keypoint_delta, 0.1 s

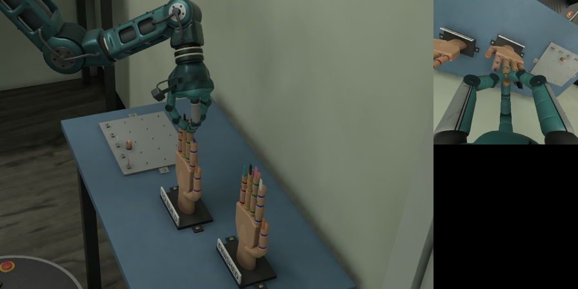R -18 833 1232, 2 100 3, -26 -2 97, 8, tips 0 -11 150, 11 6 151, -11 7 151. Base. Camera 1088, 3 58 81, 100 -5 0

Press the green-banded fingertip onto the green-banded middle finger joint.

R500501500498499507502499493t500499500 B500500500
